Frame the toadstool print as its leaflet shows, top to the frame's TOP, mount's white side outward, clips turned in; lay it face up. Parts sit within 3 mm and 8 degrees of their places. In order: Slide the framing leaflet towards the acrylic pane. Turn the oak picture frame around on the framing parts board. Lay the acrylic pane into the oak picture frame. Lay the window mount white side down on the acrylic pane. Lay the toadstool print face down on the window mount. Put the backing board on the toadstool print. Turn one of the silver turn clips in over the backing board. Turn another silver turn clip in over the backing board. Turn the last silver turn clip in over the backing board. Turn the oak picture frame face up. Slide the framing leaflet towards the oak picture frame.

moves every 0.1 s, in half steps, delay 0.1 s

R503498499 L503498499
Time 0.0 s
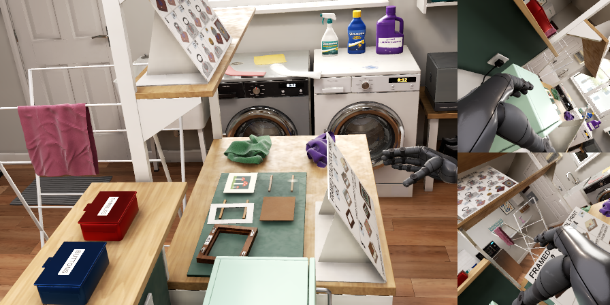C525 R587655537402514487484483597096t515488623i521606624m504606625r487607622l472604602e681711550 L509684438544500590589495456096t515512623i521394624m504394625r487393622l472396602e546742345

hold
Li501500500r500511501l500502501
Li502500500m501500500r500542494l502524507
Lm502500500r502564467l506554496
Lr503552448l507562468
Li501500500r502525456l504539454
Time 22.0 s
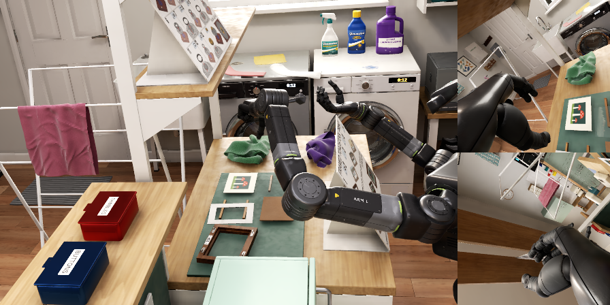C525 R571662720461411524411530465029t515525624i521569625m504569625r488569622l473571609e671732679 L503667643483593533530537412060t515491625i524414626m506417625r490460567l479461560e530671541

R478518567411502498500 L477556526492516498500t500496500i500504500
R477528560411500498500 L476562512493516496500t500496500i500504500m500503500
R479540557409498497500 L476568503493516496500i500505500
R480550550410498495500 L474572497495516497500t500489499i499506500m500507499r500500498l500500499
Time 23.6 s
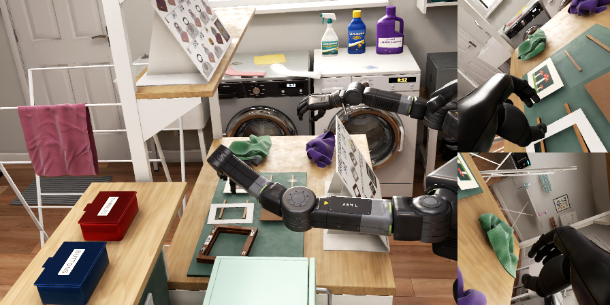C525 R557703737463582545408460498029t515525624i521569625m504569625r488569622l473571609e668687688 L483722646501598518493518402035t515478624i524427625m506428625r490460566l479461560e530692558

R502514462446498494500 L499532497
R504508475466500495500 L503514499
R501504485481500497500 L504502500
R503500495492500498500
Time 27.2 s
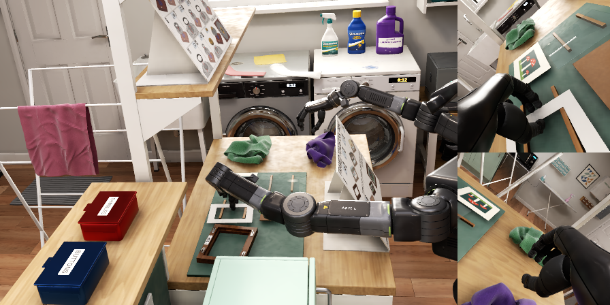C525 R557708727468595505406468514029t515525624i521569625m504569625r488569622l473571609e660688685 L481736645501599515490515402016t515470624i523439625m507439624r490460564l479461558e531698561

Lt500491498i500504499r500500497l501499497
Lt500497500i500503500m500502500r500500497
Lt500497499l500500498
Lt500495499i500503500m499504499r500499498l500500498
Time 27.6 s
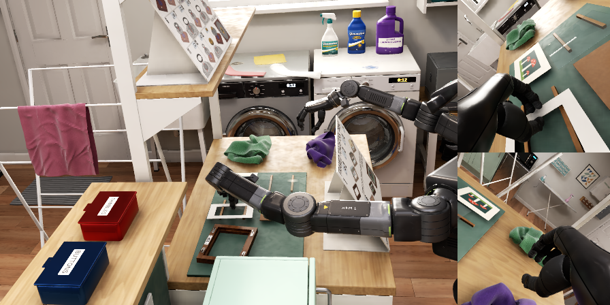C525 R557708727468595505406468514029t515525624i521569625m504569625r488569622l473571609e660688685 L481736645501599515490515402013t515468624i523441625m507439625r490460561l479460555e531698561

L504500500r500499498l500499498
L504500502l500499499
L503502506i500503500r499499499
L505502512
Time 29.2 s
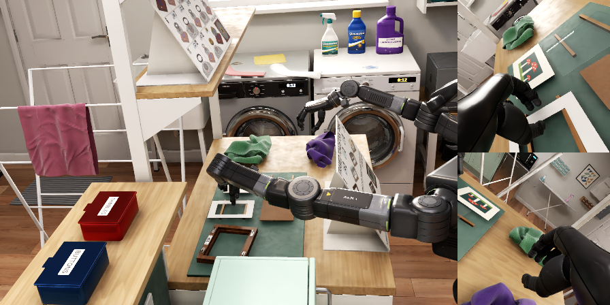C525 R557708727468595505406468514029t515525624i521569625m504569625r488569622l473571609e660688685 L482734651501600509490509401028t515475624i524433625m506432625r490459561l479460556e536693574

Lr500500502l500500503
Lr500500502l500500502
Ll500500501
hold
L506500497r500501501
hold
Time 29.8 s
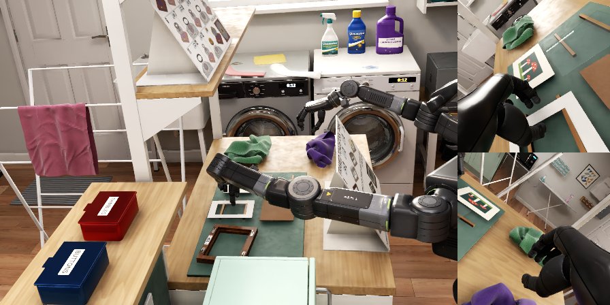C525 R557708727468595505406468514029t515525624i521569625m504569625r488569622l473571609e660688685 L482734651501600509490509401033t515477624i524429625m506429625r490459565l478461559e536693574

L505498496r500501501
hold
hold
hold
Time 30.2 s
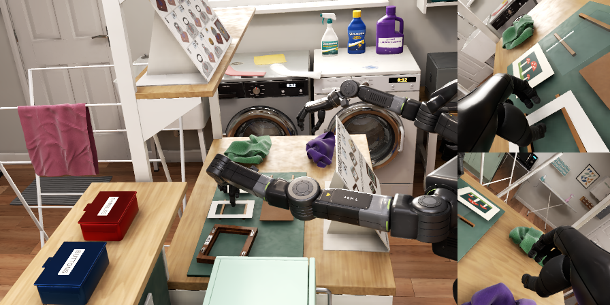C525 R557708727468595505406468514029t515525624i521569625m504569625r488569622l473571609e660688685 L482735651501600509490509401033t515477624i524429625m506429625r490460566l478461559e535693574

L511498497
L515500497502502501500
L520502497502504501500
L522504498503506499500t500499500i500501500m500501500e493506480
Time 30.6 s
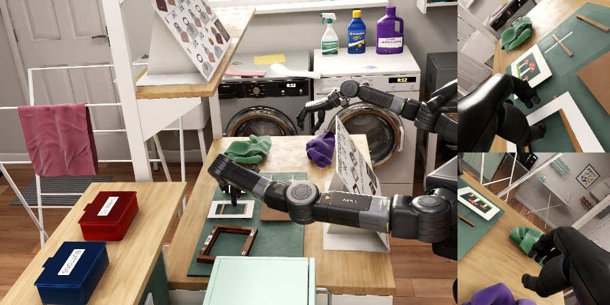C525 R557708727468595505406468514029t515525624i521569625m504569625r488569622l473571609e660688685 L483735650501600509489509401033t515477624i524429625m506429625r490460566l478461559e534695571

L517508498t501497500m500502500e498506487
L510510498t500499500m500501500e501506498
Lt501498500i500501500m500501500
Lt500501500i500500501m500499500
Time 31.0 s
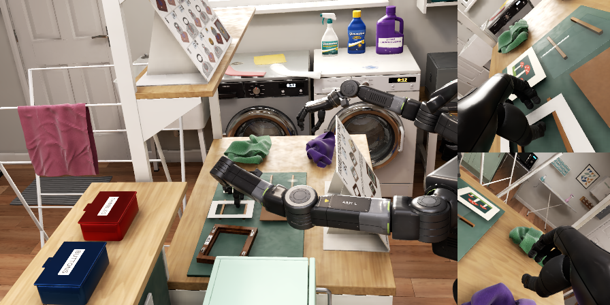C525 R557708727468595505406468514029t515525624i521569625m504569625r488569622l473571609e660688685 L486737650501599510487510401030t515475624i524430625m506431625r490460566l479461559e532696567

R503498499 Lt500502501
Lt500500501i500502500m500502500
Lt500497500i500507499m500505500
Lt501496500
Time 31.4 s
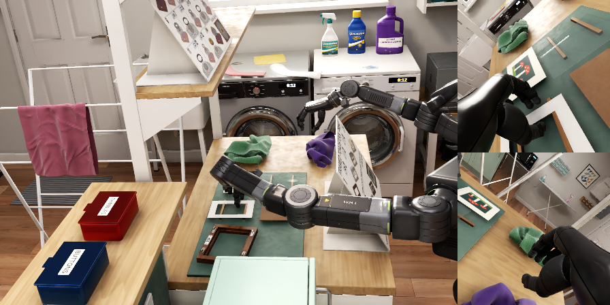C525 R557708727468595505406468514029t515525624i521569625m504569625r488569622l473571609e660688685 L486737650502600510487510401027t514475624i524433625m506432625r490460566l479461559e533696567

Lt501495500i500505500m500505500
Li500504500m500505500
Lt500496500i500504500m500505500
Lt500495500i500505500m500505500
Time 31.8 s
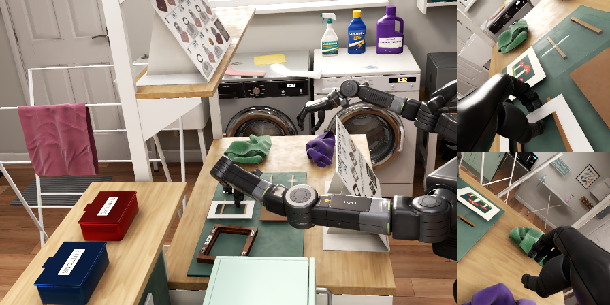C525 R557708727468595505406468514029t515525624i521569625m504569625r488569622l473571609e660688685 L486737650502600510487510401019t515472624i524438625m506438625r490460566l478461559e533696567

Lt500499500i499500500m501500500
Lt501494498i499501499m500501499
Lt501490497i499503498m500503498r500500497l501500497
hold
Li500504499r500500497
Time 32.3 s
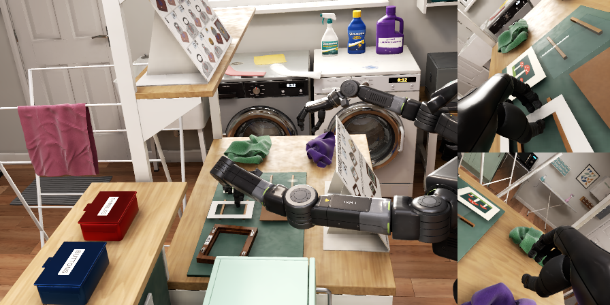C525 R557708727468595505406468514029t515525624i521569625m504569625r488569622l473571609e660688685 L486737650502600510487510401017t515471624i523439625m506439625r490460565l479461559e533696567

Lr500500497l501499497
hold
Lr500500497
Lr500499497l500500498
L504500497
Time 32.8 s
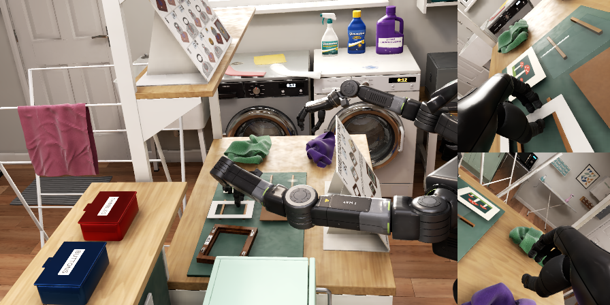C525 R557708727468595505406468514029t515525624i521569625m504569625r488569622l473571609e660688685 L486737650502599510487510401017t515471624i524439625m506439625r490460560l479460554e533696567

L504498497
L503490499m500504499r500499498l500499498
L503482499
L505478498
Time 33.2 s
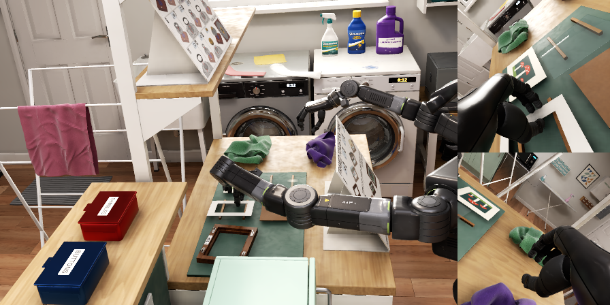C525 R557708727468595505406468514029t515525624i521569625m504569625r488569622l473571609e660688685 L486736651502599510487510401013t515469624i524441625m506440625r490459558l479460552e533696567

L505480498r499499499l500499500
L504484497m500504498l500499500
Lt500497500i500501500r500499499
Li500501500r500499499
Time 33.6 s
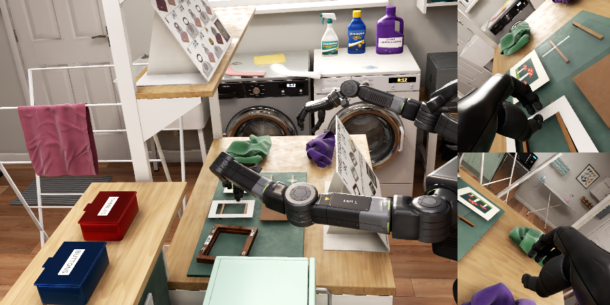C525 R557708727468595505406468514029t515525624i521569625m504569625r488569622l473571609e660688685 L486733650502599510487510401005t516463622i523443624m506443624r490458556l478458551e533694567

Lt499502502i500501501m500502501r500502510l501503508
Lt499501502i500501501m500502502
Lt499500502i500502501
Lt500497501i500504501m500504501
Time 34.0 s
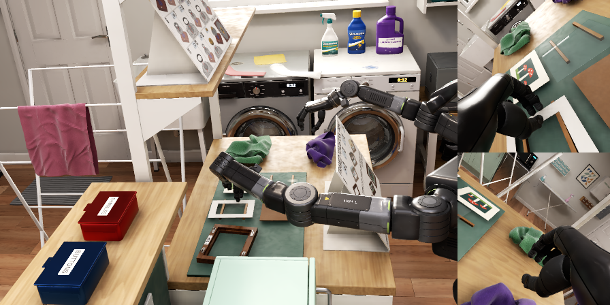C525 R557708727468595505406468514029t515525624i521569625m504569625r488569622l473571609e660688685 L486733650502599510487510401004t515464624i523444625m506445625r490460565l479461558e533694567

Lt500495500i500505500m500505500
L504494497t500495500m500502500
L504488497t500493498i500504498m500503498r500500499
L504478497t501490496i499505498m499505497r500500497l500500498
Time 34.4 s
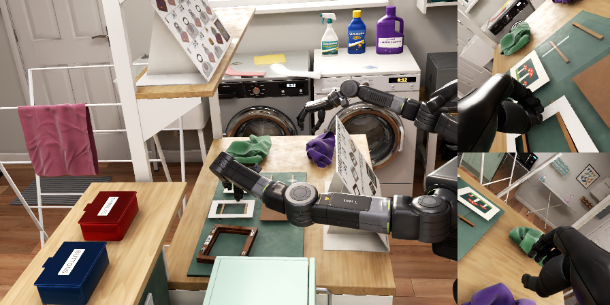C525 R557708727468595505406468514029t515525624i521569625m504569625r488569622l473571609e660688685 L486732650502600510487510401000t515459625i524448625m506448626r490460566l479461559e533694567

L504466497t501492497i499504499m499505498l501500497
L505456496t501496499i499501500m500502500l501500498
L506452489t500503500i500495500m501495500l501500500
L507458483t500512500i501487501m501486500r500500502l500500502
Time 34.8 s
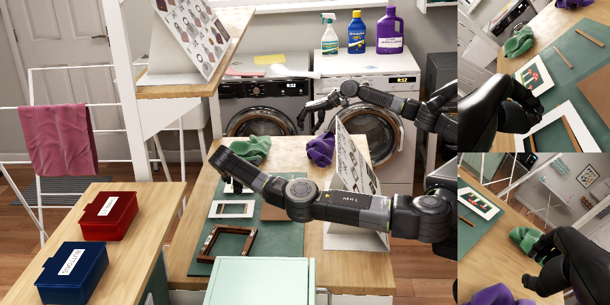C525 R557708727468595505406468514029t515525624i521569625m504569625r488569622l473571609e660688685 L486725650502599510487510401000t515458624i523449625m506449625r490460563l479461557e533691568

L505470482t500517500i502483500m500483500
L505480487i500486500m500486500r500500502
L504490493t500509500m500493500l500500501
hold
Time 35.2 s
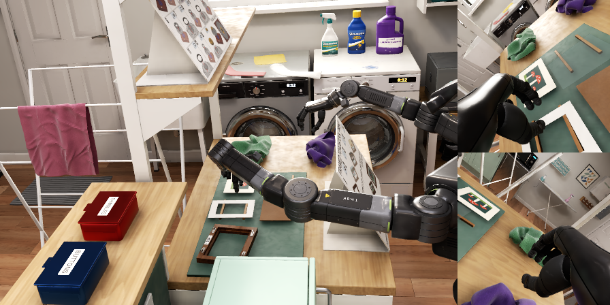C525 R557708727468595505406468514029t515525624i521569625m504569625r488569622l473571609e660688685 L486720647502599510487510401028t515474624i524432625m507432625r490460566l479461559e532688564

hold
hold
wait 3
L503496499
hold
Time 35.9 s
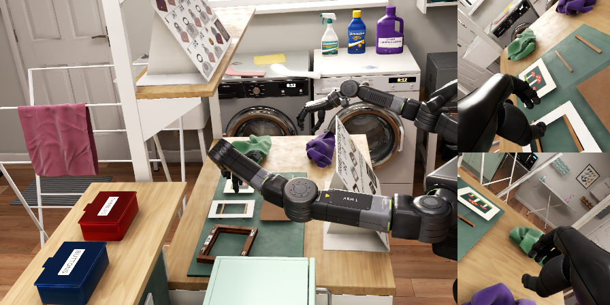C525 R557708727468595505406468514029t515525624i521569625m504569625r488569622l473571609e660688685 L486720647502599510487510401030t515476624i524431625m507431625r490460566l479461559e532688565

hold
hold
B500499502
B502496511
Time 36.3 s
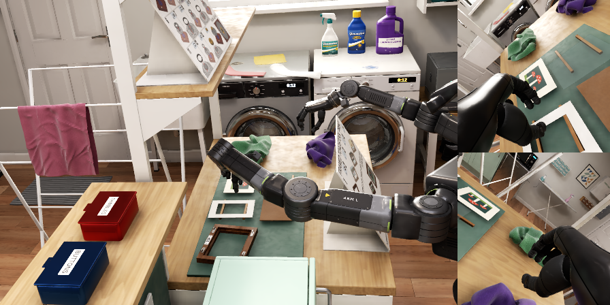C525 R557708727468595505406468513029t515525624i521569625m504569625r488569622l473571609e660688685 L486720647502599510487510401030t515476624i524431625m507431625r490460566l479461559e532688565

B506490525
B510484541
B513479554
B515476563
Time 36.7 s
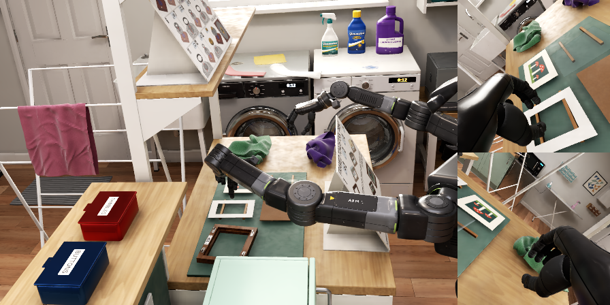C525 R541708721468595501405468503029t515525624i521569625m504569625r488569622l473571609e648688691 L479720633500600510498510401030t515476624i524431625m507431625r490460566l479461559e535688557

B516474568
B517473570
B516475566
L504498500 B514477561
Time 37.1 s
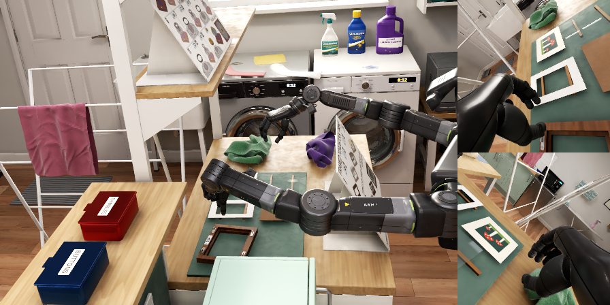C525 R517708708468595495406468486029t515525624i521569625m504569625r488569622l473571609e631688697 L473720611499599510516510402030t515476624i524431625m507431625r490460566l479461559e540688547

B511481550
B508486537
B505492521
hold
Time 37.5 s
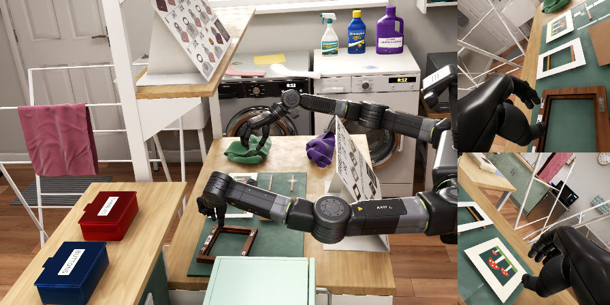C525 R501708696469595491409468473029t515525624i521569625m504569625r488569622l473571609e614688701 L471720593497600510530510405030t515476624i524431625m507431625r490460566l479461559e547688538

hold
hold
hold
hold
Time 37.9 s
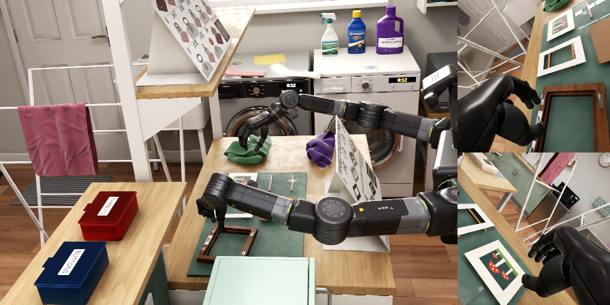C525 R501707695469595491409468472029t515525624i521569625m504569625r488569622l473571609e612688701 L471720592497599510530510405030t515476624i524431625m507431625r490460566l479461559e548688537

hold
R503510499e489526494 L504510502e494524511
R502530501e482566495 L502530501e489562512
R500554500499500497500e477594497 L502552501499500497500e484588512
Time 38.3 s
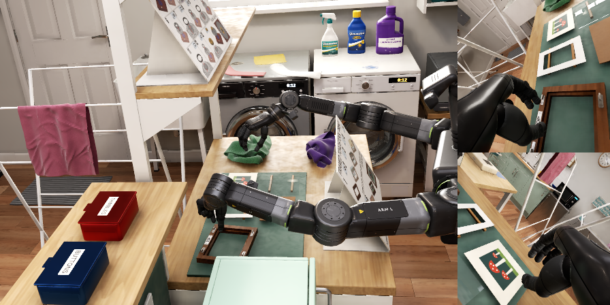C525 R501710695469595491410468472029t515525624i521569625m504569625r488569622l473571609e611694701 L471723592497599510530510405030t515476624i524431625m507431625r490460566l479461559e547694538

R498562504e478600499 L499558502e482596508
R500548500e480590503 L502548501e484590505
R504532500e482580504 L505532498e485580503
R508516498e480572503 L508518498e483572507
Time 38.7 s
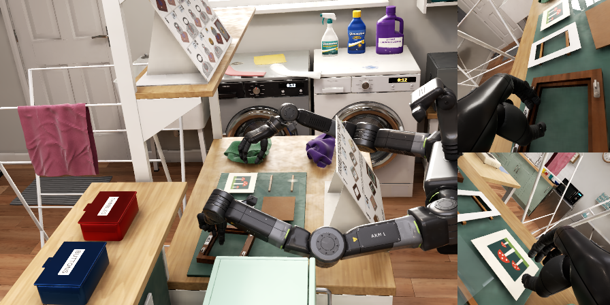C525 R500721695470595490409469473029t515525624i521569625m504569625r488569622l473571609e608710701 L470734593499600509530509405030t515476624i524431625m507431625r490460566l479461559e544709538

R510506498501500503500e478560499 L508504498501500503500e484560512
R505494498e483530493 L504494500e490530515
R505488498e491504491 Le496504512
L506494501
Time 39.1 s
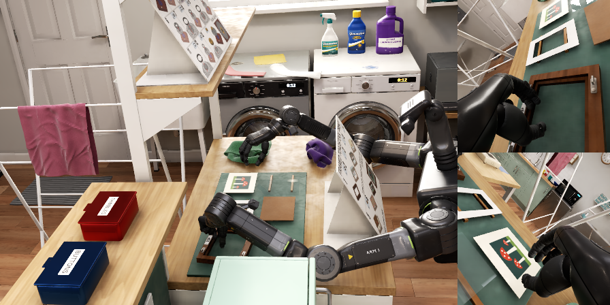C525 R500722695469595491409468472029t515525624i521569625m504569625r488569622l473571609e605722702 L470735592497599510530510405030t515476624i524431625m507431625r490460566l479461559e542722539

R504502500
hold
hold
Le500490496
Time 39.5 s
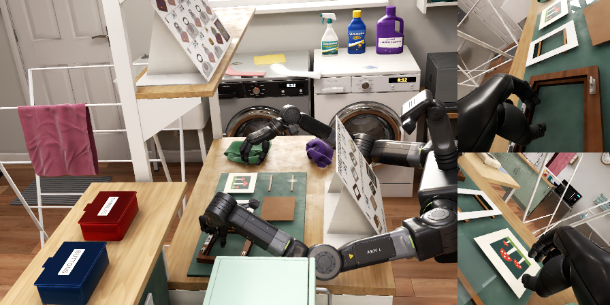C525 R501722695469595491409468472029t515525624i521569625m504569625r488569622l473571609e605722702 L471735592497599510530510405030t515476624i524431625m507431625r490460566l479461559e542722539

Le500480484
Le500476479
Le500476482
Le501474485
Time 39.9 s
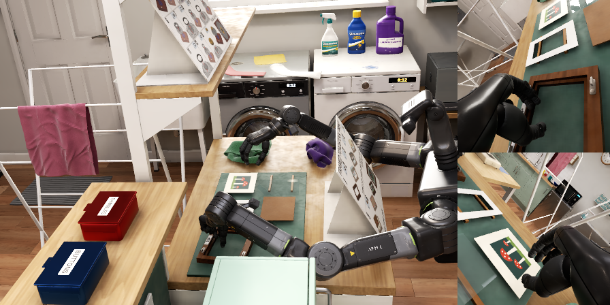C525 R501722695469595491409468472029t515525624i521569625m504569625r488569622l473571609e605722702 L471735592497600510530510405030t515476624i524431625m507431625r490460566l479461559e542719536

Le501472485
Le502472488
Le501474489
Le502472492
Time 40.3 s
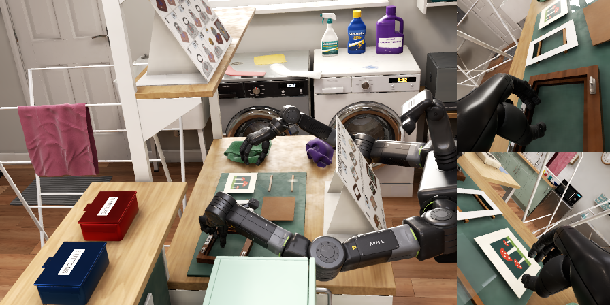C525 R501722695469595491409468472029t515525624i521569625m504569625r488569622l473571609e605722702 L471735592497600510530510405030t515476624i524431625m507431625r490460566l479461559e542713531

Le501474494
hold
hold
hold
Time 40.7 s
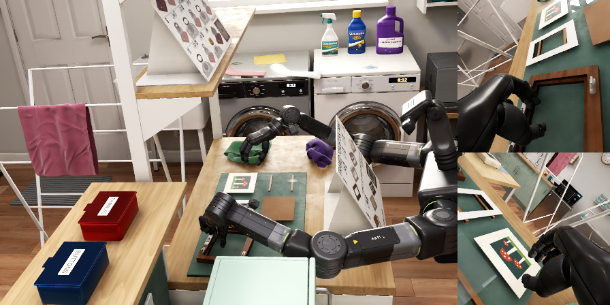C525 R501722695469595491409468472029t515525624i521569625m504569625r488569622l473571609e604722702 L471735592497599510530510405030t515476624i524431625m507431625r490460566l479461559e543708529

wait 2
Re503488506
Re510476515
R504496502e514470521
Re513468518
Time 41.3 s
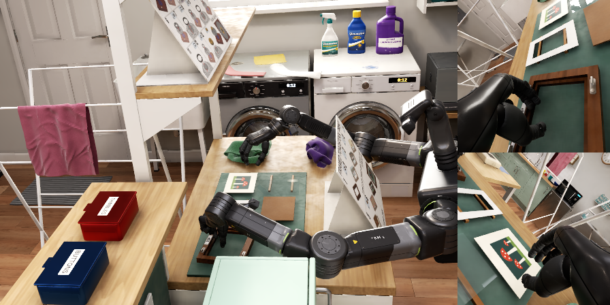C525 R501722695469595491409468472029t515525624i521569625m504569625r488569622l473571609e607718705 L471735592497599510530510405030t515476624i524431625m507431625r490460566l479461559e543708529

Re511468517
Re510466515
Re510468512
Re509466509
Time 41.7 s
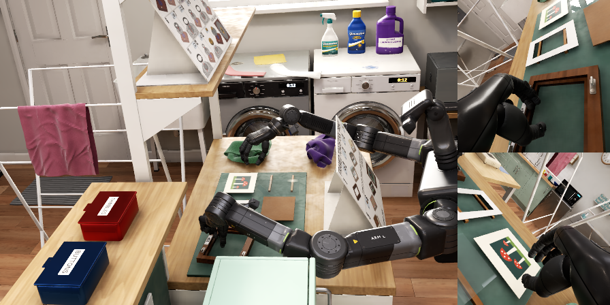C525 R501723695469595491409468472029t515525624i521569625m504569625r488569622l473571609e610711709 L471735592497599510530510405030t515476624i524431625m507431625r490460566l479461559e543708529

Re508466506
hold
hold
hold
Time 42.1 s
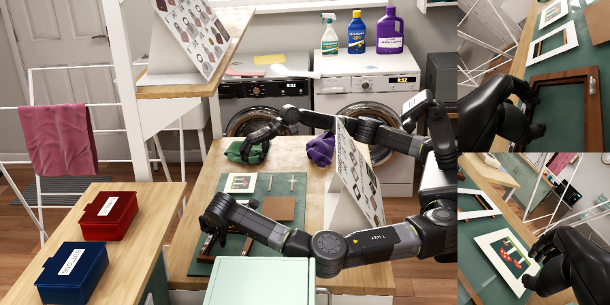C525 R501722695469595491409468472029t515525624i521569625m504569625r488569622l473571609e612707710 L471735592497599510530510405030t515476624i524431625m507431625r490460566l479461559e543708529

hold
hold
L504488500
L505478503500502500500
L516466513497514501500
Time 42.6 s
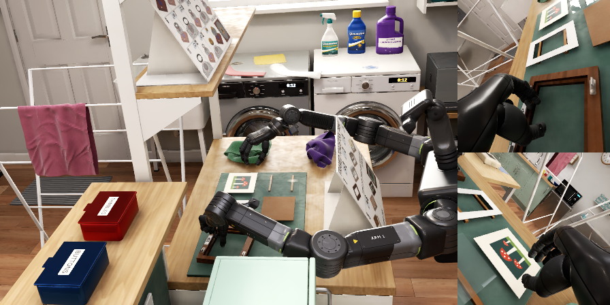C525 R501722695469595491409468472029t515525624i521569625m504569625r488569622l473571609e612707710 L471734592497599510530510405030t515476624i524431625m507431625r490460566l479461559e543708529

L529462527497528501500
L543466543496544500500
L553478558493558501500
L555492559493558501500
